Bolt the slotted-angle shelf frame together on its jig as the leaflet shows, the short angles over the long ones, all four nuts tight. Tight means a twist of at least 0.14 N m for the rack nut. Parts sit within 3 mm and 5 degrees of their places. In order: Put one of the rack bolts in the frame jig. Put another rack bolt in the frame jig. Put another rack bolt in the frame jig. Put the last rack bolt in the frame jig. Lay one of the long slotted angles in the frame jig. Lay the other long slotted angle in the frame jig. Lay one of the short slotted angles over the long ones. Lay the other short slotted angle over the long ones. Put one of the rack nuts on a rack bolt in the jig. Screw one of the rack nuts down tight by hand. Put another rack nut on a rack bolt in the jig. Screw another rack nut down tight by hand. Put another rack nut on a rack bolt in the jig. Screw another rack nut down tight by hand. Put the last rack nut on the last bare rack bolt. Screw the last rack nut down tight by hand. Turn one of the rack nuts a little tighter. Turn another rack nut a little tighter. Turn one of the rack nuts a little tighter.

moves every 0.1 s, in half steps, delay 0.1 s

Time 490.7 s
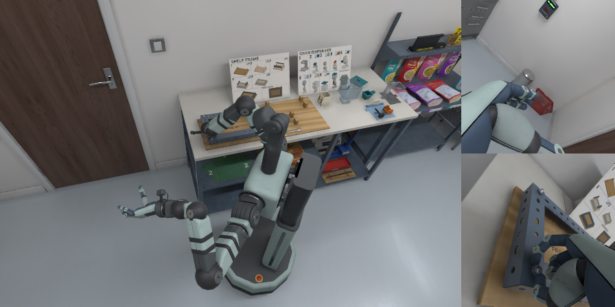C550 R483799526500600499522501598000t505536590i522551591m506537559r492535552e525703487 L417726383431505572566466567081t513510603i518411604m503411605r489410602e490748322

Rt508504497i496497498
Rt508505496i496497497
Rt507505496i496496497
Rt506506496
Rt505506497
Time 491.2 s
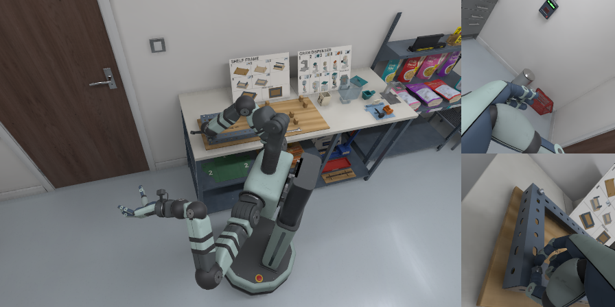C550 R483800527500600499522501598000t512533590i517554591m506537559r492535552e525703487 L417726383431505572566466567081t513510603i518411604m503411605r489410602e490748322

Rt503498500i499502500
Rt502496500i499505500
Rt500495500
Rt495497500i503503500
Rt491500500i508499500
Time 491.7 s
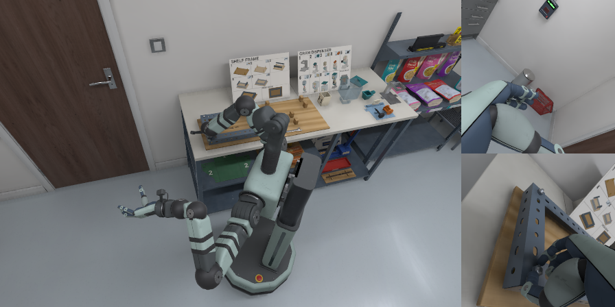C550 R483800527500600499522501598006t516530590i514558591m506537559r492535552e525703487 L417726383431505572566466567081t513510603i518411604m503411605r489410602e490748322

Rt488504500i511496500
Rt491506500i509494500
Rt496506499i503494499
Rt503507499i498493499
Rt506508498i495493498
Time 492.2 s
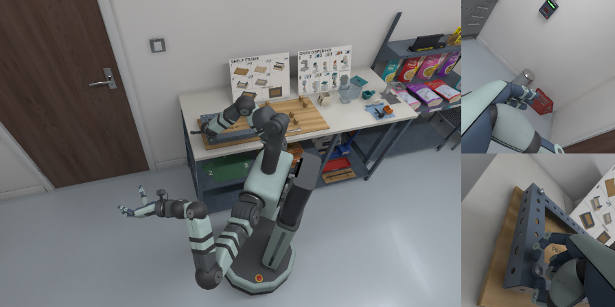C550 R483800527500600499522501598000t503534589i525553591m506537559r492535552e525703487 L417726383431505572566466567081t513510603i518411604m503411605r489410602e490748322

Rt507505499
Rt506504498
Ri497497498
Rt507504497
Ri496497498
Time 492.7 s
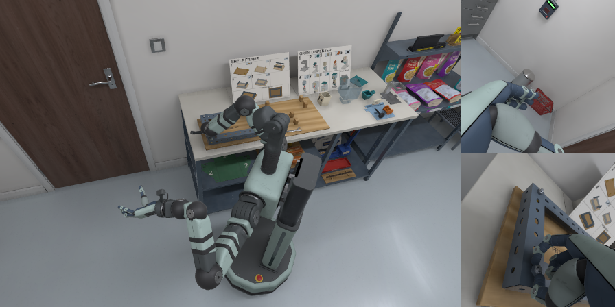C550 R483799527500600499522501598000t506535590i522551591m506537559r492535552e525703487 L417726383431505572567466567081t513510603i518411604m503411605r489410602e490748322

Rt508504497i496497498
Rt508505496i496496497
Ri496496497
Rt506506496
Rt503499500i498501500
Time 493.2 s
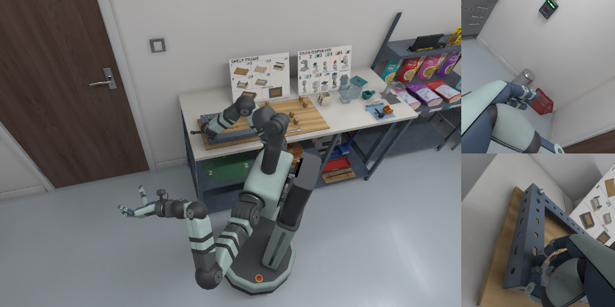C550 R483800527500600499522501598000t513533590i517554591m506537559r492535552e525703487 L417726383431505572566466567081t513510603i518411604m503411605r489410602e490748322

Rt502496499i499504500
Rt501495500i500505500
R503500500t498496500i502504500
Rt493499500i506501500
Rt489503500i510497500
